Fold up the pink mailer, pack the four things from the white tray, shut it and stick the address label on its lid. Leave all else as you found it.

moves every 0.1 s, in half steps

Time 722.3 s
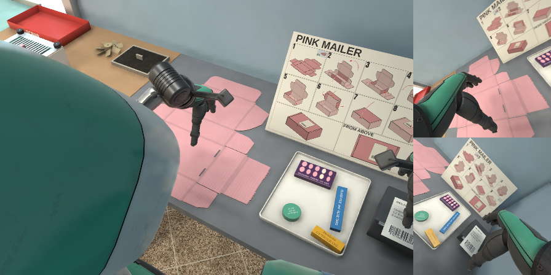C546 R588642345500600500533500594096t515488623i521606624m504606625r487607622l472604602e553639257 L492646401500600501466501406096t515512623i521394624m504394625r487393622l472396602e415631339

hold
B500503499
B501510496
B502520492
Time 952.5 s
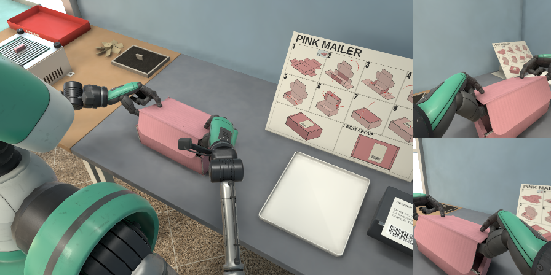C546 R491668416459571558539456581013t514527624i515568625m507544569r490540561l479539555e502677290 L453670441568571484438544435015t512474624i516430625m507456568r490459561l478460555e322644418

R506458511460500519500t501500500i500502500l500500501 L508458510474496538500t501502500i500499500
R519456528457500520500t502498500i500502500 L520456522474498540500t502502500i500498500
R530462526460500517500t502493500i500506500m500500501r500500501l501500501 L514460531477500536500t502507500i500494500m500500501r500500501l500500501
R575468490473500511500t503487500i500512500m500500503r500500502l500500502 L466468559483500525500t504514500i500486500m500500504r500500502l501501502
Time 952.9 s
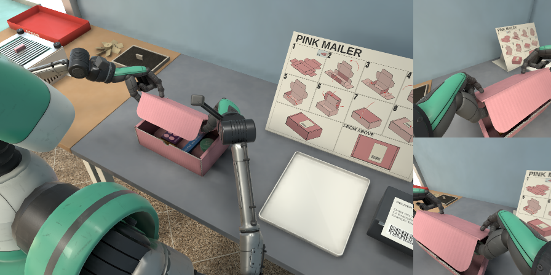C546 R495660419448578534542489590020t514523624i515573625m507544570r490540562l479539556e511671306 L455661445546584470431512428023t512479624i515426625m507457568r490459561l478460555e331639426

R615470453485500501500t502486500i500510500m500500504 L422474587493502513500t505521500i500480500m500500505r500500504l501501503
R587458450488498479500t501491500i500504500r500500502l500500502 L432480589505516507500t503521500i500481500m500500505r500500504
R528444471481496460500t500498500r500500502l500500502 L474484572511534506500t501518500i500483500r500501503l500500502
R483440495476494446500t499502500m500500501r500500502 L518492556515550505500i500491500r500500502l500500502
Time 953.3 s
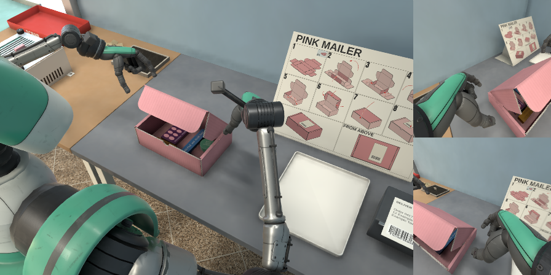C546 R509652410458587526540492591034t516512624i515580625m507544573r490540564l478539558e520661306 L444657460538587467423509437055t516501624i515405625m507457573r490460564l479461558e331636427

R464442507473494440500r500500502 L540498546517556505500
R448442516475494442500 L550498536519558506500m500500501
R433442528479496449500 L551496532521558506500l500500501
R419452549488498469500l501500501 L551496532521558506500
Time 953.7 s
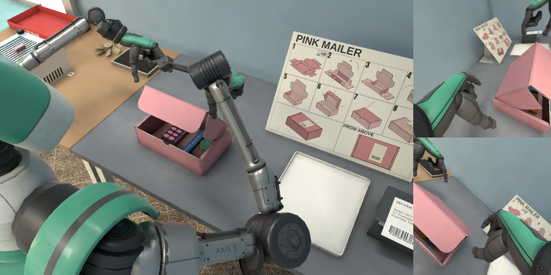C546 R499640414499600507534494594032t515514624i515579625m507544574r490540566l478539559e524647326 L454657470517593467403511481062t515506624i515401625m507457574r490459566l479461559e353638434

R411466570494498487500 L552498528521556506500
R405484581 L562508506521556506500
R403498579 L573520482524556505500
R401520568502500500500 L583530459526556503500
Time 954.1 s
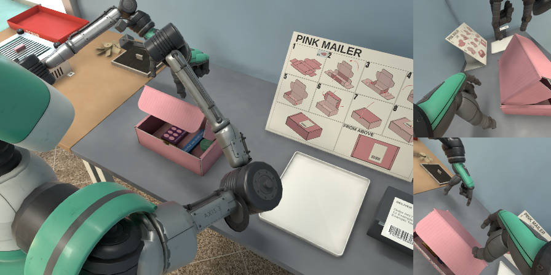C546 R479637431502600505533495594032t515514624i515579625m507544574r490540566l479539560e515641349 L467660470502597477403507523062t515506624i515401625m507457574r490459566l479461560e379632436

R405538557 L586536447524556501500
R439530533 L581548442522552500500
R477512512 L566564446520542500500e568500473
L533588457512526500500e521528486
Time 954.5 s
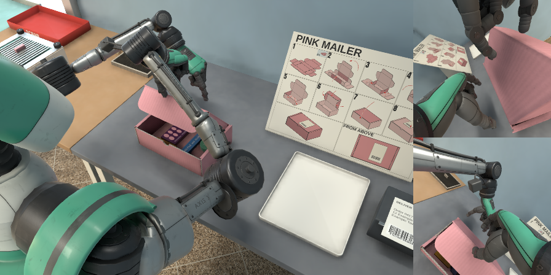C546 R469642437502600505533494594032t515514624i515579625m507544574r490540566l479539560e507642357 L481669460496600491415501553062t515506624i515401625m507457574r490459566l479461560e398630430

L502596470e484550497
L489568486
L494522497
hold
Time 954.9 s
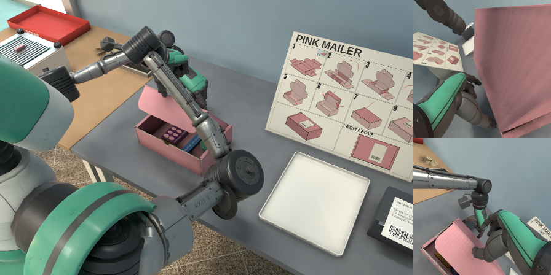C546 R469642437502600506533494594032t515514624i515579625m507544574r490540566l479539560e507642357 L481683456496600493418501557062t515506624i515401625m507457574r490459566l479461560e396637430

hold
hold
hold
hold
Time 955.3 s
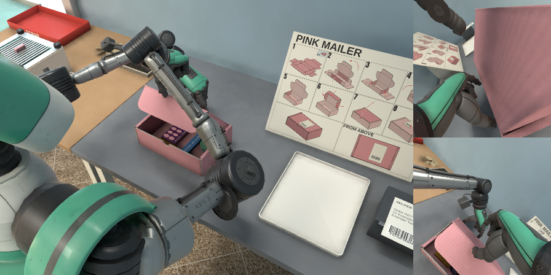C546 R469642437502600506533494594032t515514624i515579625m507544574r490540566l479539560e507642357 L481683456496600493418501557062t515506624i515401625m507457574r490459566l479461560e396637429

L500500500
L500500500
hold
hold
R491532484 L493502495
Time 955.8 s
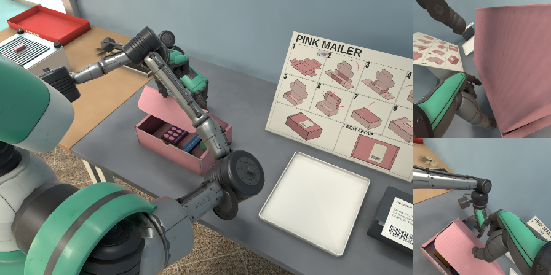C546 R469642437502600506533494594032t515514624i515579625m507544574r490540566l479539560e507642357 L481683456496600493418501557062t515506624i515401625m507457574r490459566l479461560e396637429

R484558468500498500500 L486504489502498500500
R483558470 L486504487
R486540479 L492500490
R491532486504500499500
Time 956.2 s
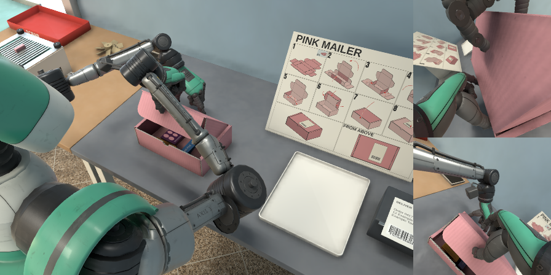C546 R466652432502600506532494594032t515514624i515579625m507544574r490540566l479539560e508649352 L479683454496600494417500556062t515506624i515401625m507457574r490459566l479461560e391639431

R494532489511500496500
R496532491515500495500
R497530493517500495500
R500526500511500496500
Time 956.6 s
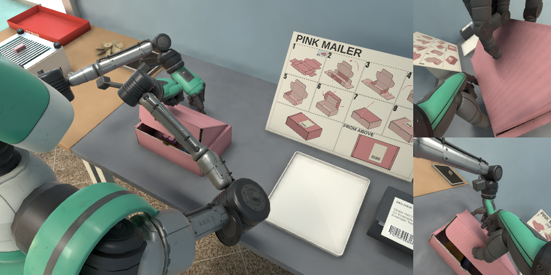C546 R465658430504599514532485594034t515513624i515579625m507544574r490540566l479539560e510654346 L478683454496600494417500556062t515506624i515401625m507457574r490459566l479461560e391639431

R503522505505500497500t500503501 Lt501499501i500500501
R503516505504500499500
R502514500509500498500e509504483
R496522489520500494500t500504500
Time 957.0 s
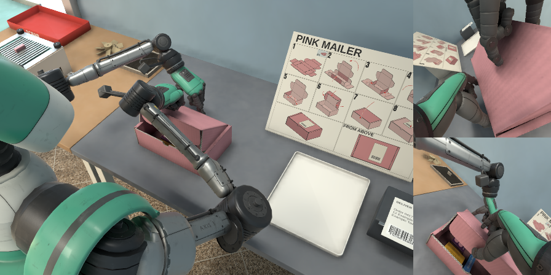C546 R465662431506598519532480593034t515512625i515579625m507544574r490540566l479539560e511656344 L479683454496600494417500556063t514506625i515400625m507457574r490459566l479461560e391639431

R491530482531500490500t500504500 Lt501497501i501503501
R487538475537500487500t500503499i500496499l500500499 Lt501491502i501508502m500500498r500500498l500500498
R485536473539500487500t500506499i500490499m500500497r500500497l500500497 Lt501485502i501514502m500500497r500500497l501500497
R489524482526500493500t500504499 Lt501482502i501518502
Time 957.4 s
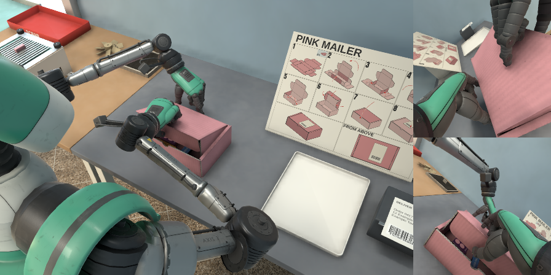C546 R464669427515589543529455584032t515514625i515579625m507544573r490540566l479539559e513661333 L479683454496600494417500556051t515498626i515408627m507457573r490459564l479461558e391639431

Ri500493500m500500497r500500497 Lt500486501i500514501m500500497r500500497l501499497
R498504500t501503500i501495500m500500497r500500497l500500498 Lt499513498i499487498m500500502r500500502l500500502
Rt501502500i501497500m500500497
R498502498496498501500t501501500i501498500m500500499r500501499l500501499 Lt500517497
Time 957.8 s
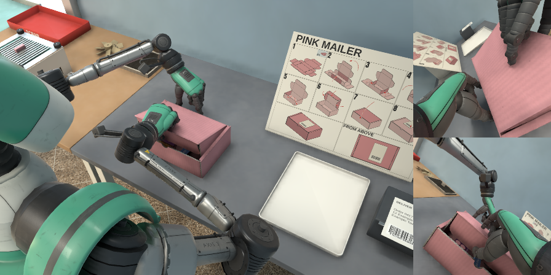C546 R463670426516587547529451582031t515515624i515578625m507544569r490540562l479539556e513663331 L479683454496600494417500556053t515499626i515406627m507457573r490460564l479461558e391639431

R496500489478498506500t501500500 Lr500500502
R493498484461496513500i500498500m500500502r500501501l500500501e501484529 Ll500500501
R494498489457496514500t499500500m500500502r500500502l500499502
R497500495461498513500t499503500i500494500
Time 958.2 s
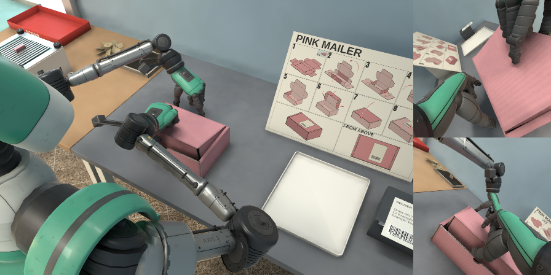C546 R462670424508596528529471591034t516513624i515581625m507544570r490541562l479540557e513660336 L478683454496600494417500556062t515506624i515401626m507457574r490460566l479461560e391639431

R498504498463500511500t499506499i501489499m500500499r499500499l500500499
R498510498466500510500t500509499i501488499m500500497r500500497l501501498
R500514500472500509500t500510499i501486499
R500518500478500506500t500511499i502487499m500500497r500500497l501501498
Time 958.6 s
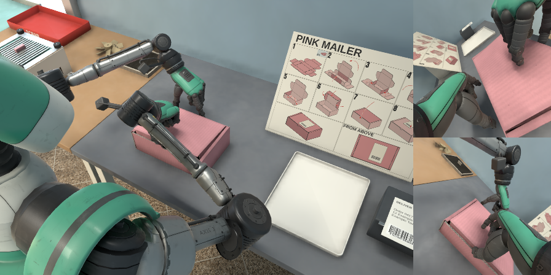C546 R461672422501600505531495595029t516516624i515576625m507544568r490540561l479540555e510659342 L478683454496600494417500556062t515506624i515401626m507457574r490460566l479461560e391639431

R500518500489500504500t500507499i501493499m500500497r500500497l500500498
R498516498496500501500t500501500i501502500r500501498l500500498
R500516498t500491501i500511501m500499507r500500506l500499505
R500518500t499489501i499513501
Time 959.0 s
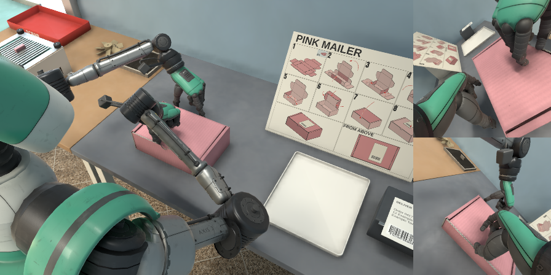C546 R461674422499600500530500595018t515524623i516572625m507544567r491541560l479540554e509659343 L479683454496600494417500556062t515506624i515401626m507457574r490460566l479461560e391639431

R500518500t500486502i499513501l500499505
Rt499486501i499510500m499501503
Rt500486501r500500501l500500501
Rt500486501
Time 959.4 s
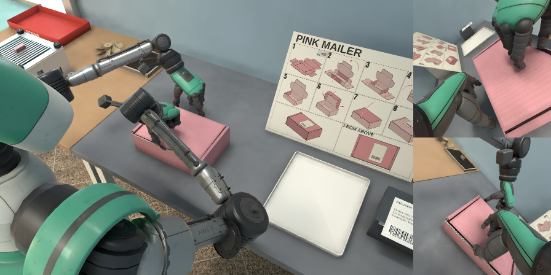C546 R461674422499600500530500595027t515519624i515579625m506543574r490540565l479539559e509659343 L478683454496600494417500556062t515506624i515401626m507457574r490460566l479461560e391639431

R502516498t500487501
R504498501t500499500i500506501
R506478501t500506500 L501492504
R515452495t500507500e510476510 L502452509500498500500
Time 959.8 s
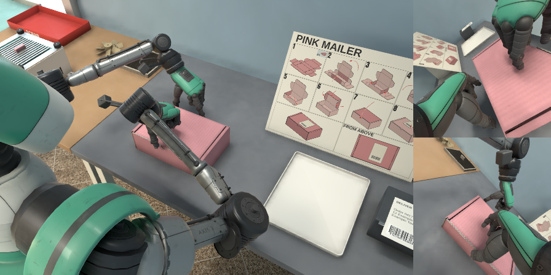C546 R461673422500600500530500595041t515508624i515584625m506544574r490540566l479539560e509659343 L478683454496600494417500556062t515506624i515401626m507457574r490460566l479461560e391639431

R525436485t500505500i500499500 L500406512500494502500
R544434472i500495500 L482388517507490507500
R558444462i500494500 L461398523515486517500
R565448460 L436420534523480527500
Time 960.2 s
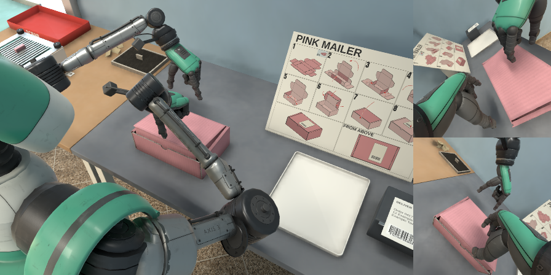C546 R468661418500600500531500595035t515514624i515583626m506544574r490540566l479539560e515654340 L476665457493600497414495551062t515506624i515401626m507457574r490460566l479461560e389630434

R561454461e541470457 L427440539527476530500e456450518
R539472475e530474471 L448466529519484520500
R514488491e512486488 L480486510506494509500
hold
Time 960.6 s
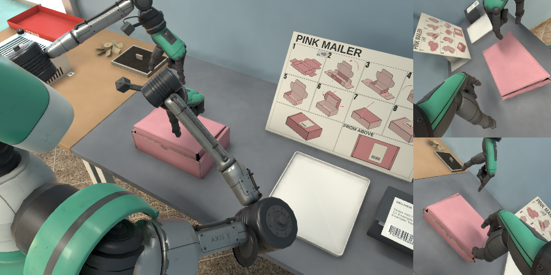C546 R478653411500600500530500595033t515514624i515580626m506544574r490540566l479539560e520650334 L464655464476597509411474537062t515506624i515401626m507457574r490460566l479461560e383623436

L502500500500500500500
hold
hold
hold
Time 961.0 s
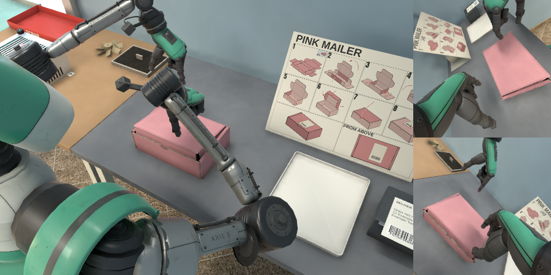C546 R478653411500600499530501595033t515514624i515580626m506544574r490540566l479539560e520649334 L464655464476597509411474537062t515506624i515401626m507457574r490460566l479461560e383623436

hold
hold
R500500500
L500500498
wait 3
Ri500501500
Rt500494501i501507501m500501509
Rt500485501i503513501m499514535
Rt500479500i507522499m499536548
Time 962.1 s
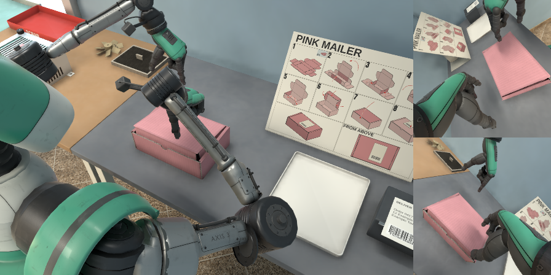C546 R478653411500600499530501595049t515504626i517590627m505547596r490540566l479539560e520649334 L464655464476597509411474537062t515506624i515401626m507457574r490460566l479461560e383623436

Rt500480498i506518498m499558540
Rt500487497i506512497m501545518
Ri503505499m502527502
Rm502512499
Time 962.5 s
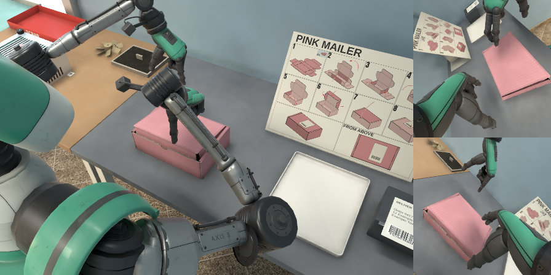C546 R478653411500600499530501595096t515489623i523605624m505599626r490540566l479539560e520649334 L464655464476597509411474537062t515506624i515401626m507457574r490460566l479461560e383623436

Rt500499500
hold
hold
Rm500501500
L499500496
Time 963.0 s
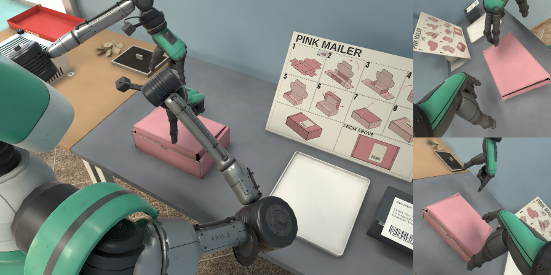C546 R478653411500600500530501595096t515488623i523606624m507606625r490540566l479539560e520649334 L464655464476597509411474537062t515506624i515401626m507457574r490460566l479461560e383623436

L501500462
L501500421
L502498394500498500500
L503498391
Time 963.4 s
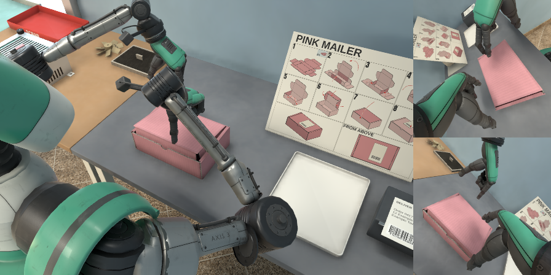C546 R478654411500600499530501595096t515488623i523606624m507606625r490540566l479539560e520649334 L464655451476597510411474537062t515506624i515401626m507457574r490460566l479461560e379626437

L501504392
L498510396500498502500e484510501
L488522406
L478534422
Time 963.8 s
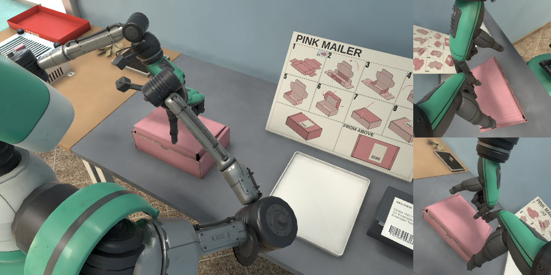C546 R478654411500600499530501595096t515488623i523606624m507606625r490540566l479539560e520649334 L464657429475596510410473536062t515506624i515401626m507457574r490460566l479461560e375629437

L475540442
L476536457
L486532477
L495532493
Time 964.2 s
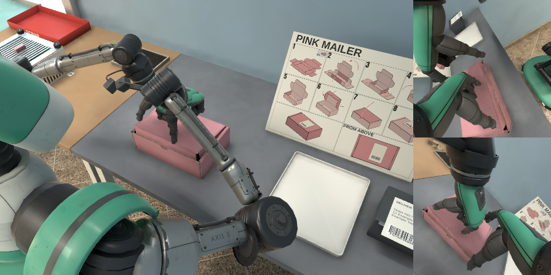C546 R478653411500600500530501595096t515488623i523606624m507606625r490540566l479539560e520649334 L459665420476597510410474536062t515506624i515401626m507457574r490460566l479461560e370634437

L500532498
L500530500
L500530500i500499499
L500530500
